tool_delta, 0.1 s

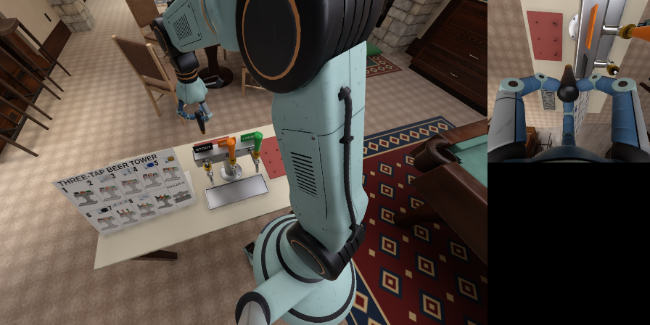R -161 417 452, -1 100 1, -16 0 -99, 25, tips 0 -22 131, 18 10 132, -17 9 132. Base. Camera 788, 0 85 53, 100 0 0

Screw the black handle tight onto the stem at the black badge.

R516552489499501460485t500506497i490495495m510495494 B500500500
